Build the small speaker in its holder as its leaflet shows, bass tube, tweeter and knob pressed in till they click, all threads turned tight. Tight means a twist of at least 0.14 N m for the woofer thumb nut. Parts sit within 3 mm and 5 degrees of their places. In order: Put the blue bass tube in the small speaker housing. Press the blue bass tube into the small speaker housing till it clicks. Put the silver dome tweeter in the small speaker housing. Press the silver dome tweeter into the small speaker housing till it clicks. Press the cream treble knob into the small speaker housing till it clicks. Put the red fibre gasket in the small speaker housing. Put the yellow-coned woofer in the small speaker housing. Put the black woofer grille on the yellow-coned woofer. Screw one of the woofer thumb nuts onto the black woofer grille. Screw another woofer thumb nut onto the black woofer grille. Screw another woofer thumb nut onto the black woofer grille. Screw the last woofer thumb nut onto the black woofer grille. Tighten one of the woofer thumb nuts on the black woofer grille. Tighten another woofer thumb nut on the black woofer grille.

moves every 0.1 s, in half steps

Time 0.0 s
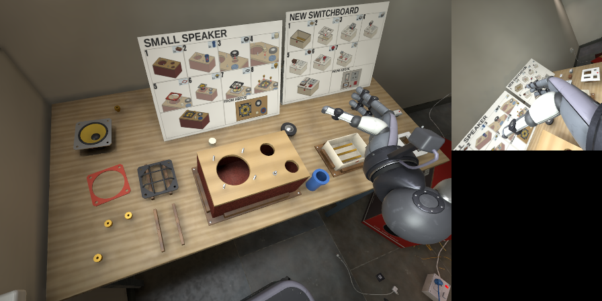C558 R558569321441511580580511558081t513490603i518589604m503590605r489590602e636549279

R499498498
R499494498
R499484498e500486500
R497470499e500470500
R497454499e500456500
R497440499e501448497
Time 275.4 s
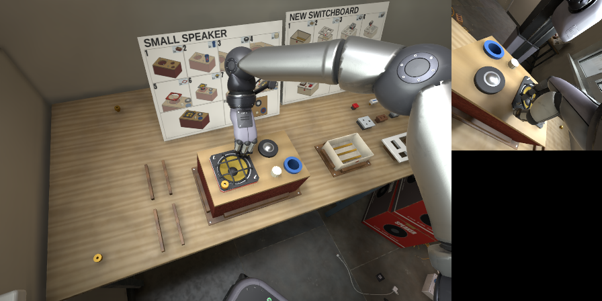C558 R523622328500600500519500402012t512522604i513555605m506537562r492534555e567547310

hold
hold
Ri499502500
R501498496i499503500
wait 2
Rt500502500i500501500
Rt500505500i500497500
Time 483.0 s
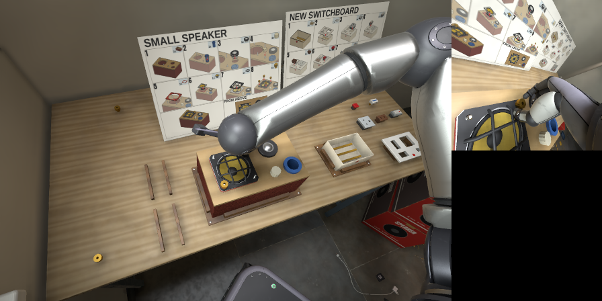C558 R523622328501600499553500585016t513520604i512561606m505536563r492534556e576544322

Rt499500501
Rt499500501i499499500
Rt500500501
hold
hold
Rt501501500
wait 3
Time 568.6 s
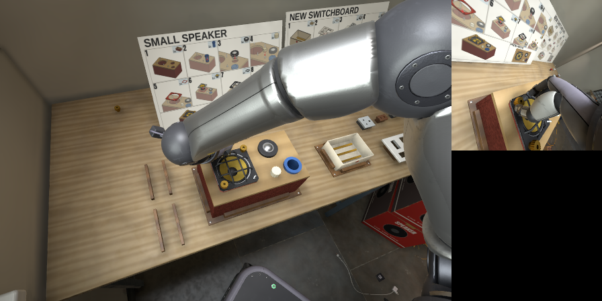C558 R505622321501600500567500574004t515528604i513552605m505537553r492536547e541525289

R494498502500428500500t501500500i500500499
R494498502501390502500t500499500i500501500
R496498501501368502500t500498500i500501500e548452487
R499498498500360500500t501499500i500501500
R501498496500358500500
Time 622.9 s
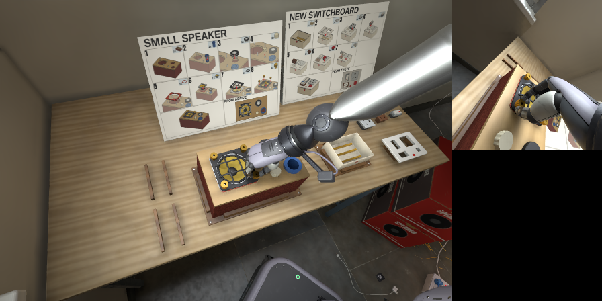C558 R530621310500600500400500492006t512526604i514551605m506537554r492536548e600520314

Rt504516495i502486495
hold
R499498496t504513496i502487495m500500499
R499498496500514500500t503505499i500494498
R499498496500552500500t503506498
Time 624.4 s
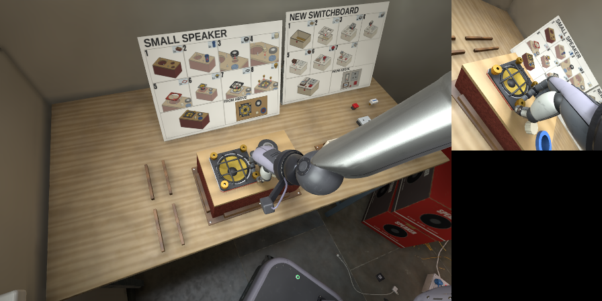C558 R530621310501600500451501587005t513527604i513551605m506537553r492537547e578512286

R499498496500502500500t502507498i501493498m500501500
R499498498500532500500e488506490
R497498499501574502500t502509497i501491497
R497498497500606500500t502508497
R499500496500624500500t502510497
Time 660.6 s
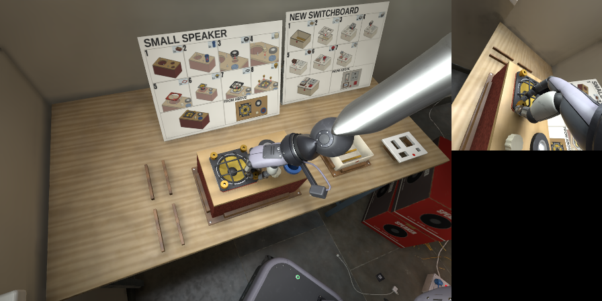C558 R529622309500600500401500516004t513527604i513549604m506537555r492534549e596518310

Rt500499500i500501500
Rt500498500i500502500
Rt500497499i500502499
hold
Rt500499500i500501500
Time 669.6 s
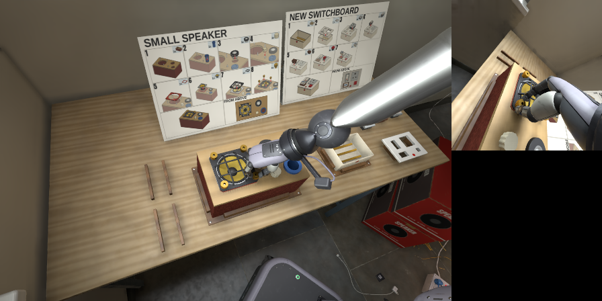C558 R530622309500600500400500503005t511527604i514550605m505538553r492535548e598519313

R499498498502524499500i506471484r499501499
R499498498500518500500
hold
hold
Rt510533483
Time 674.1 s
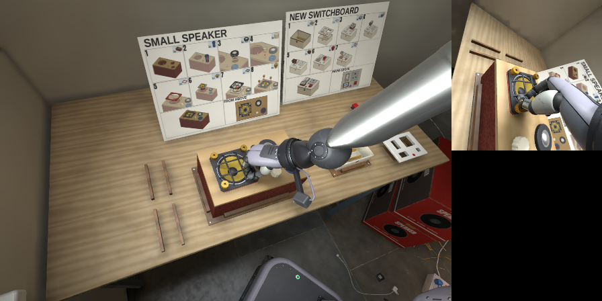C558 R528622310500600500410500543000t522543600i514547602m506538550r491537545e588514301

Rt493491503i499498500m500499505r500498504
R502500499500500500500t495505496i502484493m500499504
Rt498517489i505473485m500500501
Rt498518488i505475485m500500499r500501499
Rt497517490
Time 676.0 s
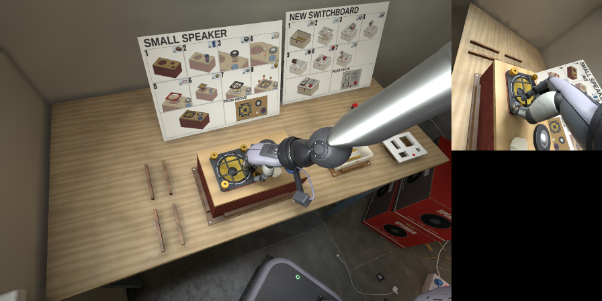C558 R528621310500600500410499543011t520523602i512556607m506536561r492534553e589514301

Rt494495501
Rt497500500i498505499r500500501
Rt499502500i498505499
hold
Rt499502501m499500501
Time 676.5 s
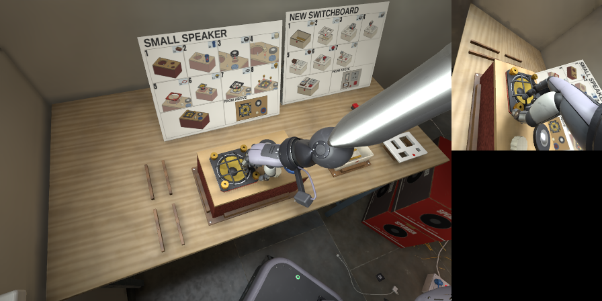C558 R528621310499600500410499543016t514519604i512558606m506536562r492534555e589514301

hold
Ri498504501
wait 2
R507504495t500502500i498503500
R515504494499492498500
R513504495499458498500i498502500
R508500497499426498500t499501500
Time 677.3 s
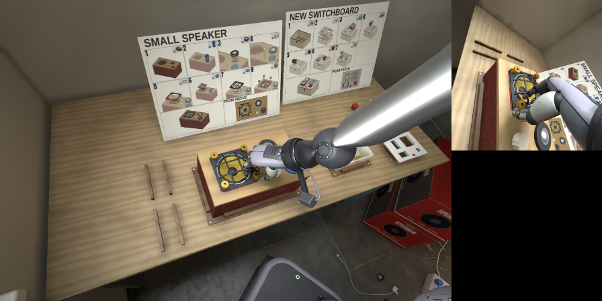C558 R530622309500600500407500537015t513521604i512560607m505537562r492534555e591515304

R504498501500432500500
R504498499500456500500
hold
Ri498501500
Ri498501500
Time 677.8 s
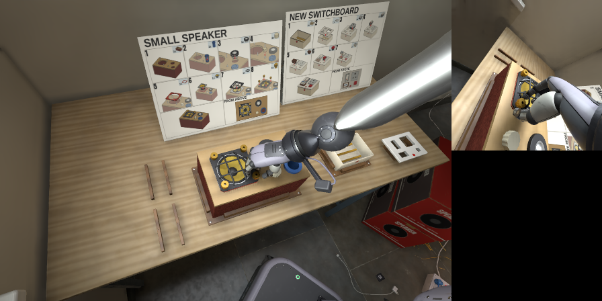C558 R530621309500600500400500507014t513521604i512559607m505536562r492534555e598518311

R499500498
hold
hold
hold
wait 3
R495498498
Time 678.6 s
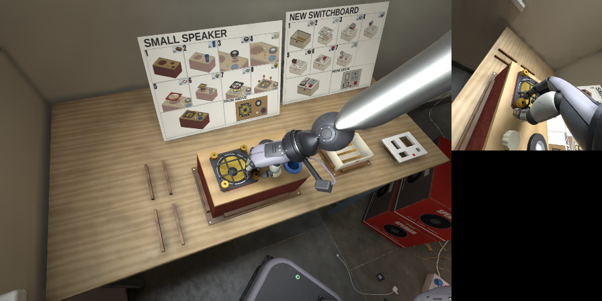C558 R530622309500600500400500507014t513521604i512560607m505536562r492534555e598518311

R491498499
Ri498501500
hold
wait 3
Rt500503500i498495500
Rt500505500i499494500
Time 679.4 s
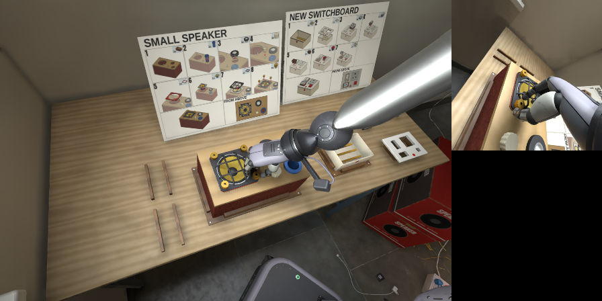C558 R530621310500600500400500508012t513522604i512557607m505536562r492534555e597518311

hold
Rt500502500
Rt501509497i500486496m500500499r500500499
Rt502522491i503473488m500500497r500500498
Rt504533484i507464478r500500497
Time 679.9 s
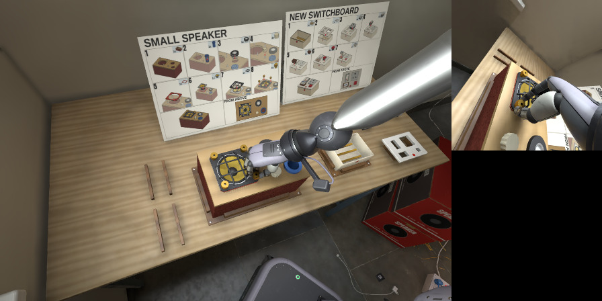C558 R529622310500600500400500507006t513525604i513550607m505537561r492534555e597518311

Rt505536481i507462474m500500497
Rt506541475i506460468m500500497r500500498
Rt506540476i507461471r500500498
Rt506537479i507463474m500500497r500500498
Rt506533482i507464477r500500498
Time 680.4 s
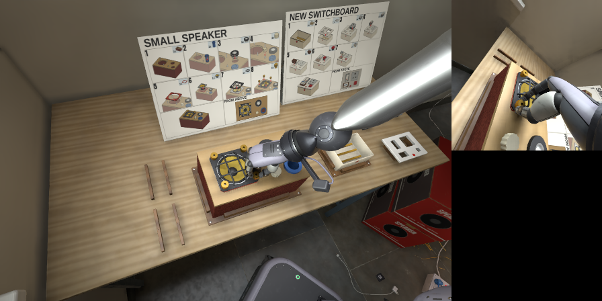C558 R530622310500600500400500507004t512526604i514549606m505537557r492534551e597518311

Rt506530485i507465480m500500498r500500498
Rt506528488i506468483m500500498r500500498
Rt505526489i506470484m500500498r500501498
Rt504523491i505473487m500501498
R501498497t503520493i504477490r500501499
Rt503518494i504478491r500501499
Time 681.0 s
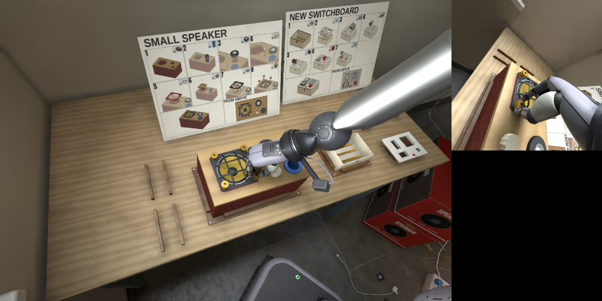C558 R529622310500600500400500507006t513525604i513549606m505538553r492535547e597518311

Ri504479491
Rt504519493i504478490r500501499
Rt504522492i505476489
Rt504526489i506472486
Rt506536481i509462476
Rt507542474i511457468
Rt508543472i512456466
Rt508543473
Rt508542473i512455465
hold
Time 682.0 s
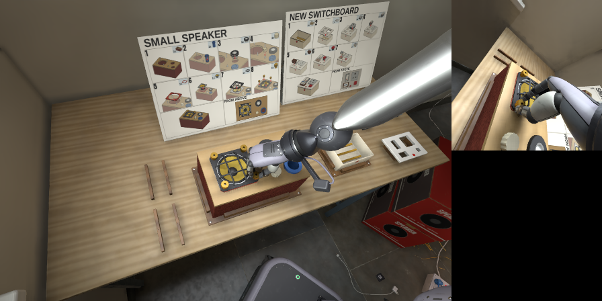C558 R530622310500600500400500507004t513527604i513550607m505538553r492536547e597518311

hold
R499498498500508500500
R499498498502516499500
R499498498502520499500
R499498498502520499500
R500498500500516500500
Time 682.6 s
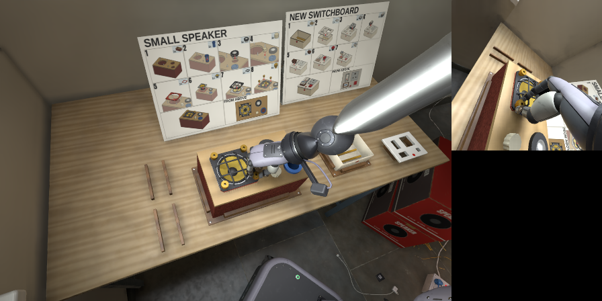C558 R530622309500600500401500516004t511527604i513550607m505538553r492536547e596517309

hold
hold
hold
R499498498500510500500
R499498498500518500500
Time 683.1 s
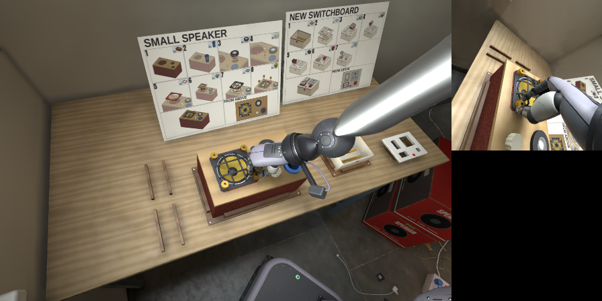C558 R530622309499600500402499521004t510527603i513550607m505538553r492536547e595517308

R500498500502518499500
hold
hold
R500498500t513541473
R500498500499500498500
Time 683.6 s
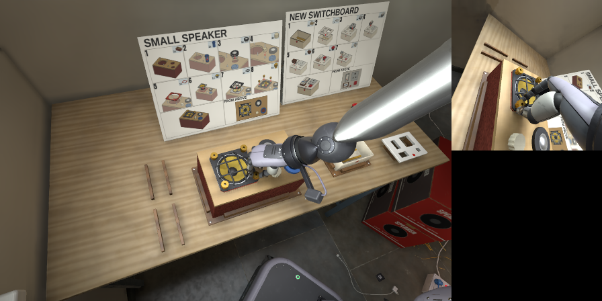C558 R530622309499600501404499529004t509527603i514549607m505538553r492536547e593515306

hold
hold
hold
R500498500500508500500
R500498500500514500500
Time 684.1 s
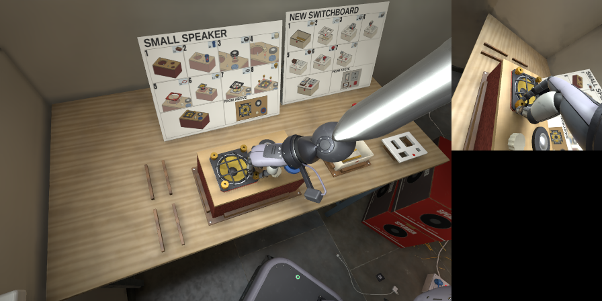C558 R530622309500600500405500530004t510527603i514549607m505538553r492536547e593515306

R500498500500514500500
hold
hold
hold
R500498500502510499500t513541472i512454465
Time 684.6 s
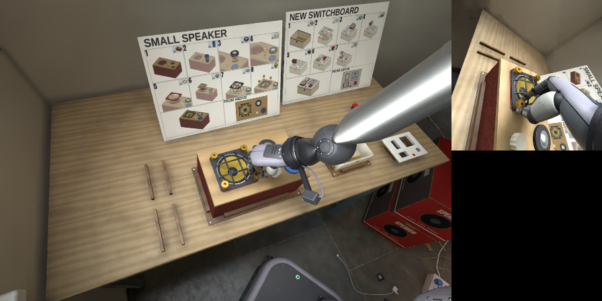C558 R530622309499600500406500535004t510527603i514549607m505538553r492536547e592515304

R500498500502516499500
hold
R499498498500510500500
hold
hold
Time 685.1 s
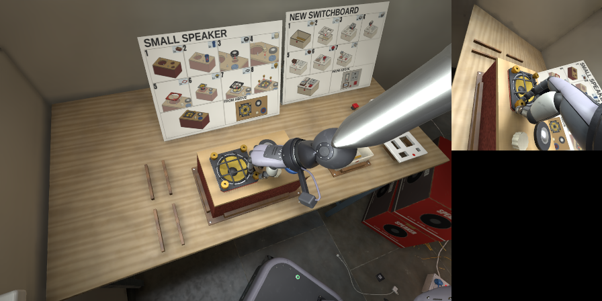C558 R530622310499600501409499541004t511527603i513550607m505538553r492536547e590514302

hold
R499498498499508498500
R499498498499514498500
R499498498499514498500
Rt513541473i513454465
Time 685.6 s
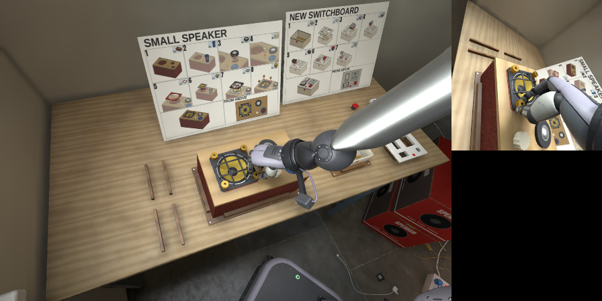C558 R530622309500600500412500547004t511527603i513550607m505538553r492536547e588513300

hold
hold
R499498498
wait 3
R497498497
hold
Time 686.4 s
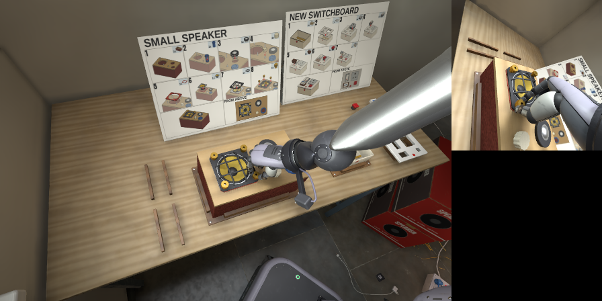C558 R530622310500600500412500547005t513527604i513550607m505538553r492536547e588513299

hold
R497498497500510500500
R509502497499516498500t496519487i511458466
Rt493505499i509466471
R519496489
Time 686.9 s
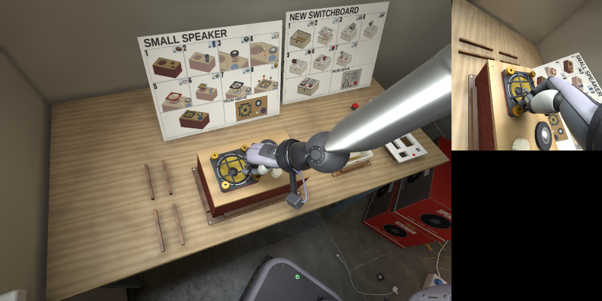C558 R527621310499600501415499553000t525556590i515538603m505538553r492536547e586513297

Rt493506496i509465469
R514500493499502498500t493505497
hold
Rt493504499i509464468m500500499
Rt492499503i506469476m500500498r500501499
R506496498500500500500t492493507i504474483r500501498
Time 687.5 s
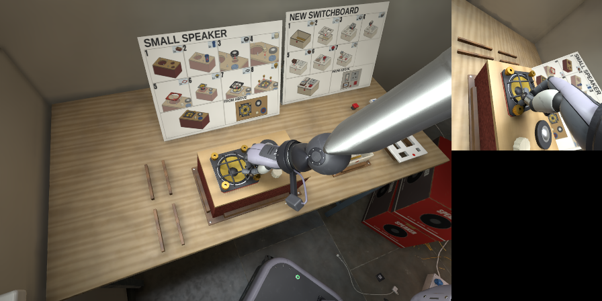C558 R527621310499600501416499554000t525557591i515539604m505538552r492536546e586513296

Rt492488509i502481488m500501498
Rt491482512i499489493m500501498r500501498
Rt490477513i497497497
R506504493t489478511i494502498m500500501r500500501
R500498500500500500500t489482508i494502498m500499504r500499503
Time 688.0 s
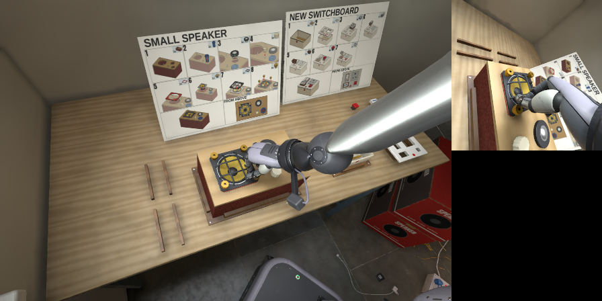C558 R527620310499600501416498555000t523540603i515539603m505539550r492537545e586512295

Rm500498505r500499504
Rm500499504r500499504
Rt494495502i496499499m500499503r500499503
R504500499m500500502
hold
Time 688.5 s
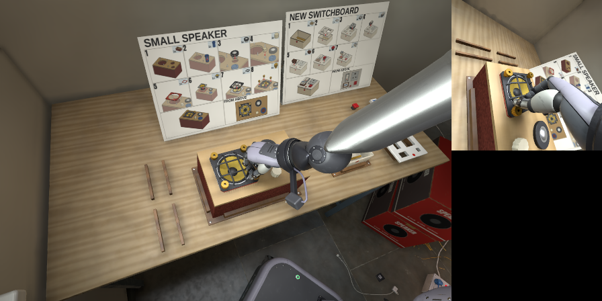C558 R527620310498600501416498555000t523535606i515541602m505537556r492535550e586512296

R502498499500500500500m500500501r500500501
Rt494498501
hold
Ri497497499
hold
Rt496498500
Rt496494501i496505500m500500502r500499502
Rt495489502i495514501r500499504
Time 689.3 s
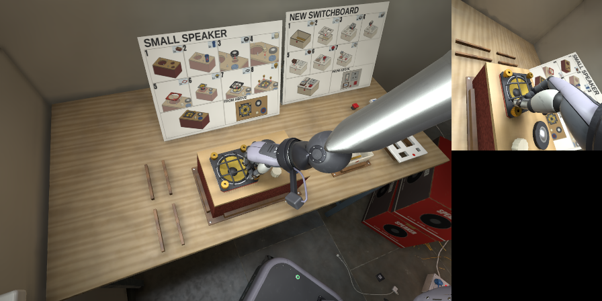C558 R527620311498600501416498555000t522534606i514543602m505537558r492534552e586512295

Rt495487502i495516500m500500502r500499504
Rt493486500m500500502
Rt491485498m500500502
Rt490484497m500500502
Rt488486496m500500502
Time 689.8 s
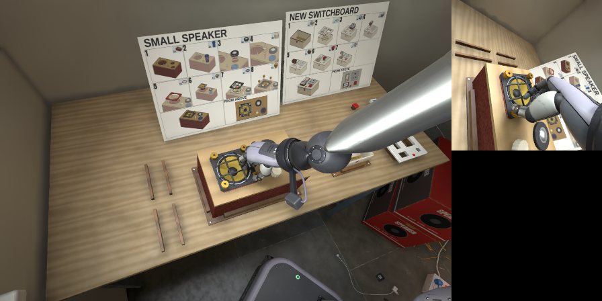C558 R527620310498600501416498555013t518521604i512557603m505537561r492534555e585512295

Rt487491497
Rt491497497
Rt500503502
Rt505505503
Rt505505503
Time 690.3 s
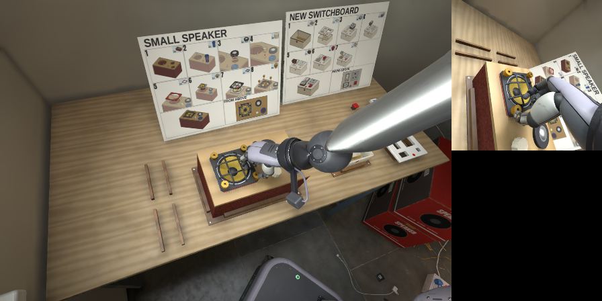C558 R527620311498600501416498555016t510518604i512558603m505537562r492534555e586512295

Rt504504502
Rt504504501
hold
Rt504503500
Rt504503500
R501504496t505503499
R507506491499500496500
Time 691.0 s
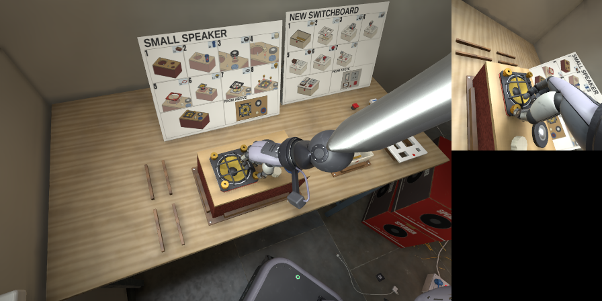C558 R528620311498600501416498555013t512522604i512558603m505537562r492534555e586512295

R513508489
R515508488497500497500t504501500
R513510489497494499500
R507512491499484498500t503496501
R503510497500474500500t499497501
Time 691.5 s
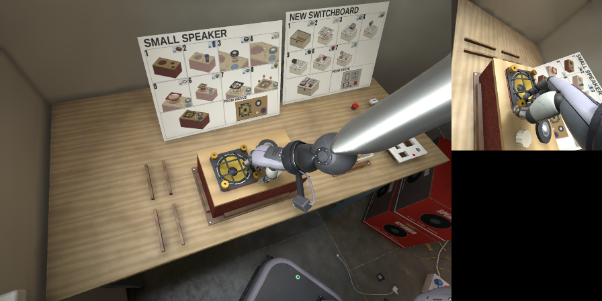C558 R530621309500600500414500550011t516524604i512558603m505537562r492534555e587512297

R502510499500468500500t497497500
R502508499500464500500t497498500
R499504498500464500500t498499500
R499500498500468500500
R499500498500478500500
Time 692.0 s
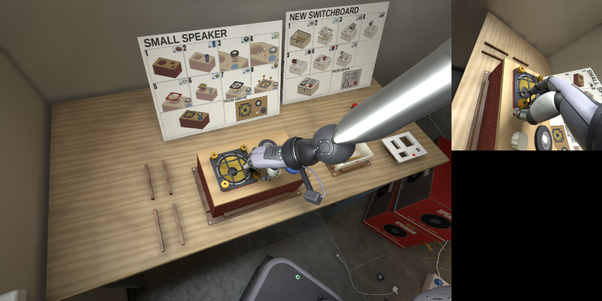C558 R530623309500600500404500529013t513521604i512558603m505537562r492534555e592516305

hold
hold
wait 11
R497498499
R494498502
hold
